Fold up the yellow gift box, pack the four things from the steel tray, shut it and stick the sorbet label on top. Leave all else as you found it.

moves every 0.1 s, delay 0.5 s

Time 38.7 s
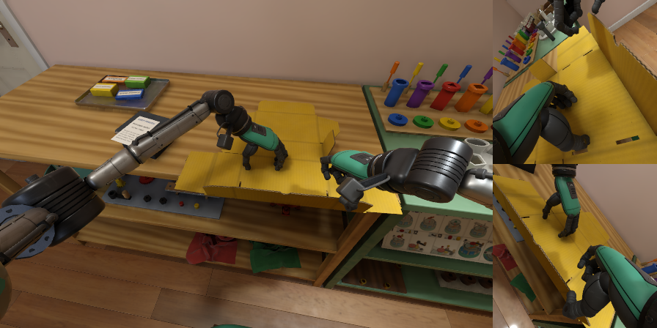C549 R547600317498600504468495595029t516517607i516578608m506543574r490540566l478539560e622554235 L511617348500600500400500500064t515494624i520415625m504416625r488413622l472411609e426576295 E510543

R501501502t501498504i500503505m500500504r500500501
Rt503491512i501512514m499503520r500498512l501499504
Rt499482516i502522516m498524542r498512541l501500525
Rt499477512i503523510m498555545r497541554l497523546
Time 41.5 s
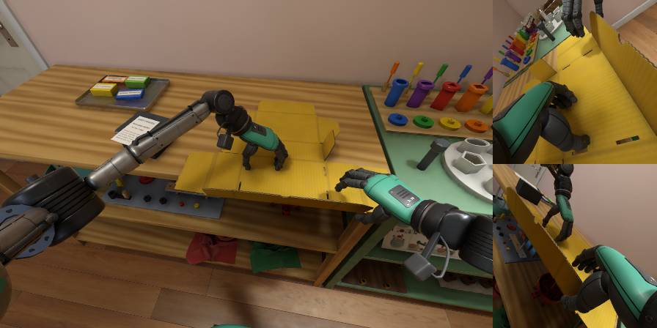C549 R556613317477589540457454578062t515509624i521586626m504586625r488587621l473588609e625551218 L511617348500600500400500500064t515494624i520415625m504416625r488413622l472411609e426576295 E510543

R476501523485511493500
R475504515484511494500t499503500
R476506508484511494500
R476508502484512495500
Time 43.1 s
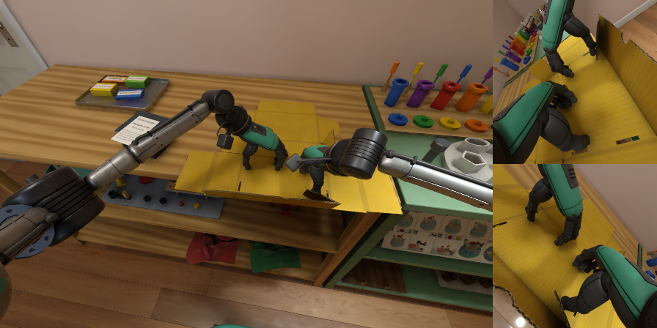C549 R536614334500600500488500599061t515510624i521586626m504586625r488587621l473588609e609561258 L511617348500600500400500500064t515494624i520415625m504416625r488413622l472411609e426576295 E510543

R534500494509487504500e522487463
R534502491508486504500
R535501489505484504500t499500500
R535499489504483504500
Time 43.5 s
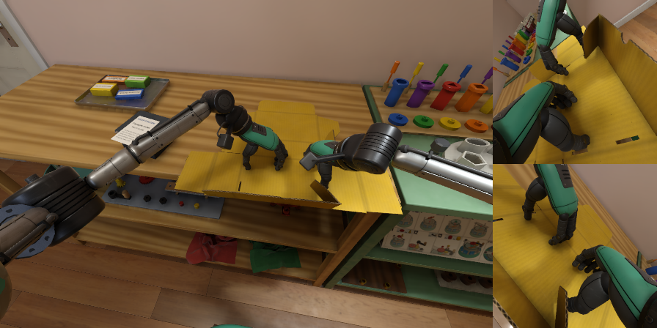C549 R543612337499600504474496596062t517508624i521586626m504586625r488587621l473588609e614556252 L511617348500600500400500500064t515494624i520415625m504416625r488413622l472411609e426576295 E510543

R535499488504483504500
R534501486504483504500
R533502483503482504500
R529504480503482504500
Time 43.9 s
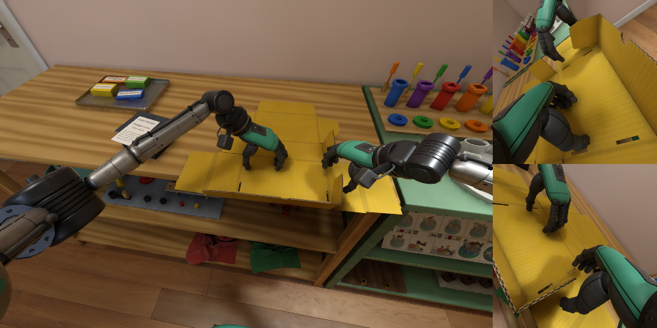C549 R557611334493599514455484588063t516508624i521586626m504586625r488587621l473588609e622551238 L511617349500600500400500500064t515494624i520415625m504416625r488413622l472411609e426576295 E510543

R525505477504482505500
R520508474504482505500
R516510471504482504500
R513513477504485506500
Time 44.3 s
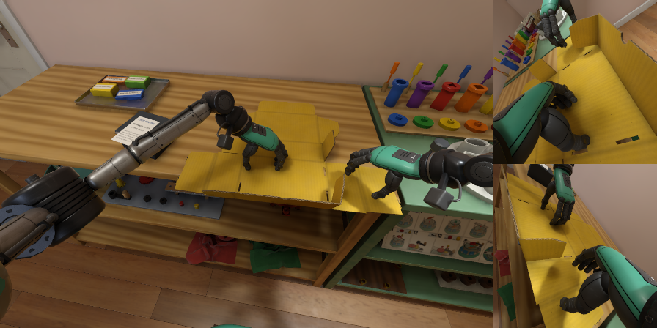C549 R571611328484597517437476574063t515508624i521586626m504586625r488587621l473588609e625547227 L511617348500600500400500500064t515494624i520415625m504416625r488413622l472411609e426576295 E510543

R511516490506490510500
R507516504507494513500
R500515511507496514500
R494511514507497515500
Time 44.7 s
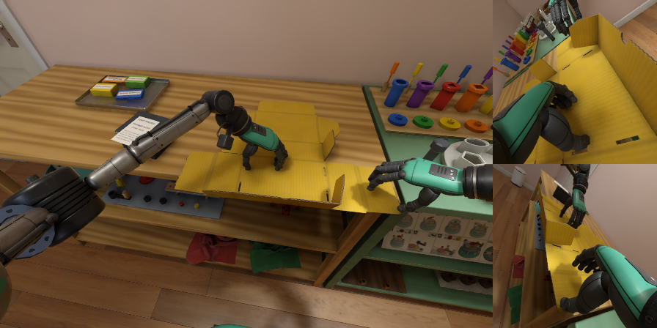C549 R581613317474595518422469554063t515508624i521586626m504586625r488587621l473588609e626547220 L511617348500600500400500500064t515494624i520415625m504416625r488413622l472411609e426576295 E510543

R490508514507497515500e489530514
R490505511506498511500e490526509
R494503506503499505500
hold
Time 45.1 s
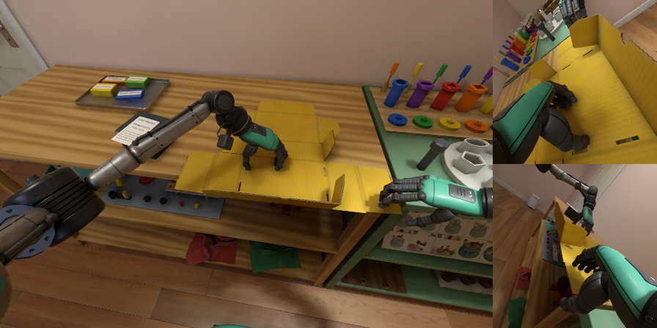C549 R584619313458588522422453540063t515508624i521586626m504586625r488587621l473588609e625553223 L511617349500600500400500500064t515494624i520415625m504416625r488413622l472411609e426576295 E510543

hold
hold
hold
R499487502499499499500
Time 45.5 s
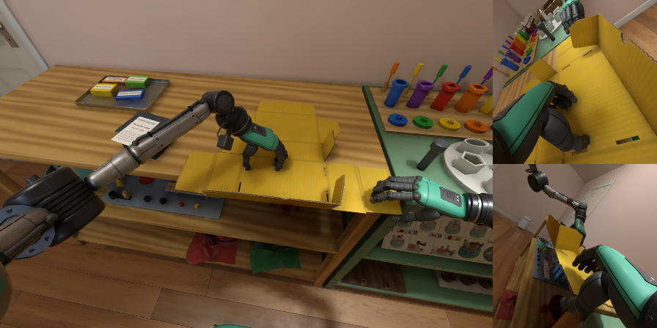C549 R580621318442577528430436532063t515508624i521586626m504586625r488587621l473588609e621562227 L511617348500600500400500500064t515494624i520415625m504416625r488413622l472411609e426576295 E510543

R498474502498498498500e504493493
R495465504496497494500e505489492
R491465505495497489500
R487462508494497486500
R481462510493496485500
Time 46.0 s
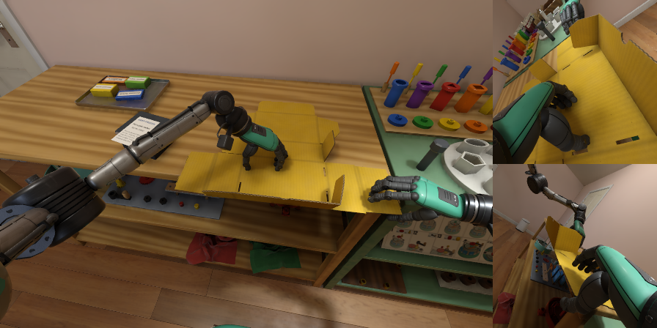C549 R580621318442577527430436532063t515508624i521586626m504586625r488587621l473588609e622561227 L511617349500600500400500500064t515494624i520415625m504416625r488413622l472411609e426576295 E510543

R472463511493495484500
R465465513494495484500
R458470514494495485500t500502500
R454476515495495486500e490497539
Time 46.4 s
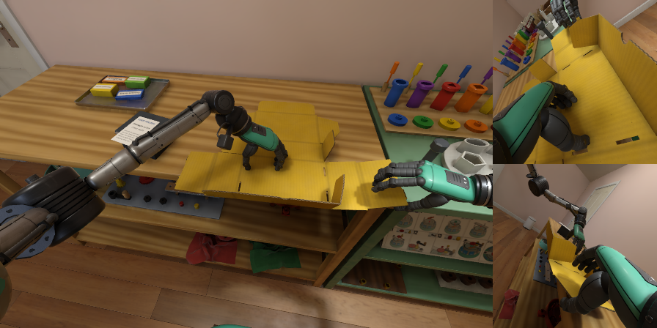C549 R577607319450584521422446533064t515507624i521586626m504586625r488587621l473588609e624555225 L511617349500600500400500500064t515495624i520415625m504416625r488413622l472411609e426576295 E510543

R450483515496495488500e486497542
R449490514497496490500
R448499513498496493500t500503500
R450506512498496495500
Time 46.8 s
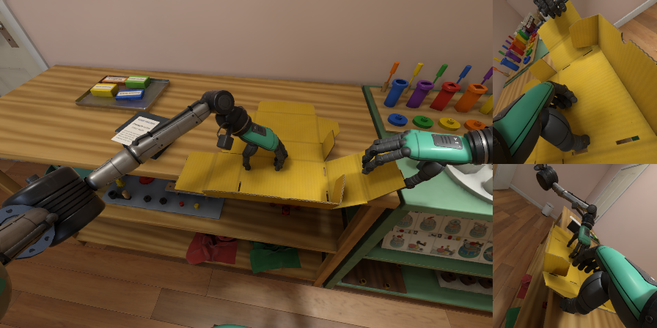C549 R566592323470595511410468531064t515506624i521586626m504586625r488587621l473588609e623552235 L511617349500600500400500500064t515495624i520415625m504416625r488413622l472411609e426576295 E510543

R454512510499497497500
R464513508499499497500
R494503503500500498500
R524491498500500498500t499503500e511491489
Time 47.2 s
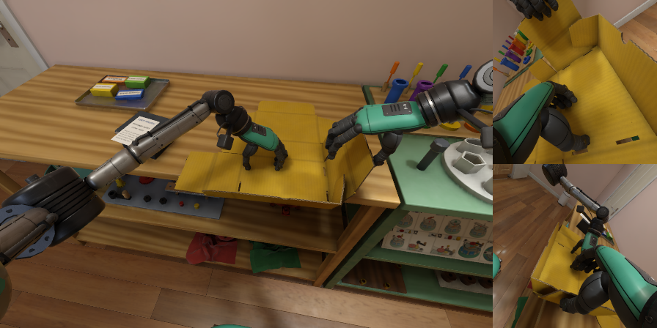C549 R546585327485599504405485526064t515507624i521586626m504586625r488587621l473588609e616552252 L511617348500600500400500500064t515495624i520415625m504416625r488413622l472411609e426576295 E510543

R542488495500499499500e518488480
R546493494499498498500
R549501494499497497500
R551505494499497496500
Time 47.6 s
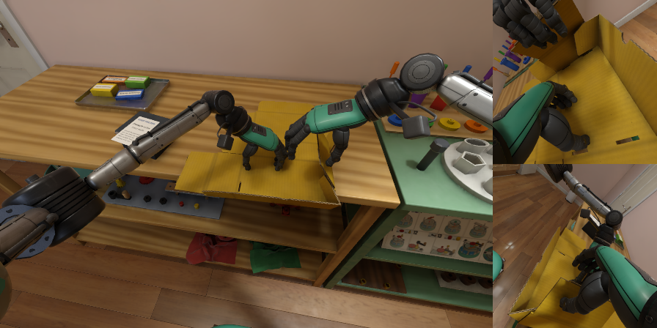C549 R530589330491600502403491523064t516507624i521586626m504586625r488587621l473588609e609554261 L511617348500600500400500500064t515494624i520415625m504416625r488413622l472411609e426576295 E510543

R547497497498499495500t500499500
R539486499498500495500
R523486502
R509495502
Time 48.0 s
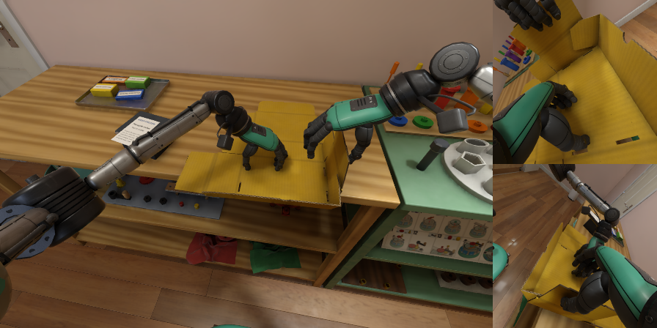C549 R546585327494600502402494521062t515509624i521586626m504586625r488587621l473588609e616550252 L511617349500600500400500500064t515495624i520415625m504416625r488413622l472411609e426576295 E510543

hold
hold
R481501513501499499500 L493505504499498501500
R462503522503499499500e486500526 L488493510499496500500
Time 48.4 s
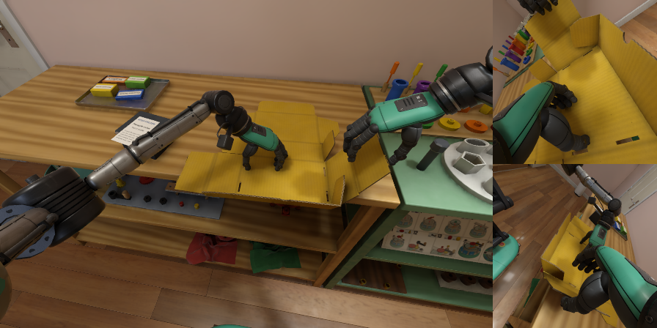C549 R564583325500600500402500520062t515508624i521586626m504586625r488587621l473588609e619548247 L511617349500600500400500500064t515494624i520415625m504416625r488413622l472411609e426576295 E510543

R452508527504499499500 L482487520500495499500i500501500
R454515524504499499500 L479485525500495498500i500499500
R459525520504499499500 L477490526500495498500
R466535516504499499500 L477494527501495498500
